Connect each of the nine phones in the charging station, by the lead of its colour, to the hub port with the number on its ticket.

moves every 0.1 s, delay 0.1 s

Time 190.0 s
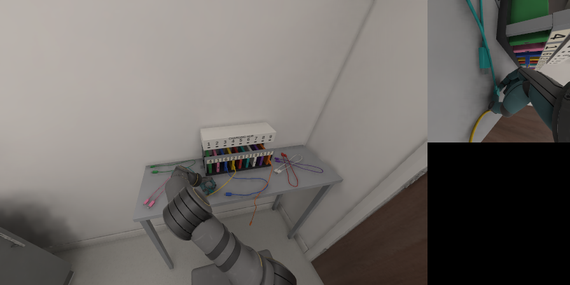C536 R499661361543583466562500578004t515526591i515549592m505536562e487579292

Rt501509495i502490494m500500497
Rt501511495i502490494
Ri502490495m500500497
R501499500m500500497
R500497501
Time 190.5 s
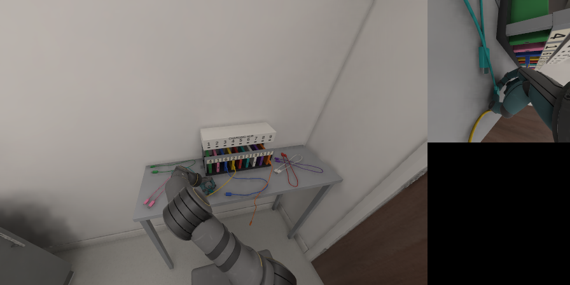C536 R499661361543583465562500578002t515527590i518548591m505537558e487579292

R497495503t501511495i499489494m500500497
R493492507t501510495i499490494
R489490511t501507497i497493496m500500497
R485488514t501505498i495496498
R486483512m500500498
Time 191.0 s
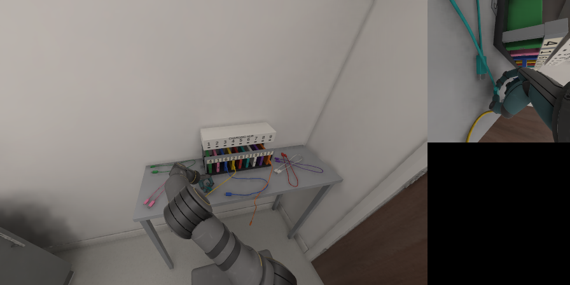C536 R496658364543583465562500578002t514527590i516548592m505537555e487581294

R490477509i500494497m500501498
R494474505
R497476504
R499483502
hold
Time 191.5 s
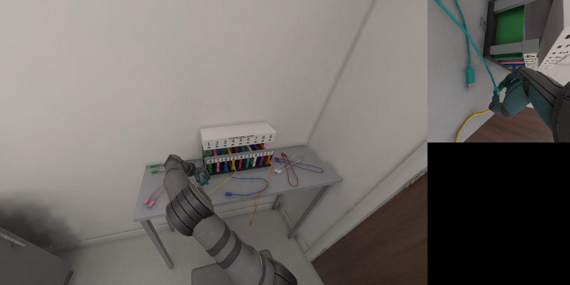C536 R492648367543583465562500578003t514527590i515548592m505538553e488579294

hold
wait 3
R504497501498497500500t501506497
R507493501496494499500t501508496i502492495
R513487501493488497500
R518483502491484495500
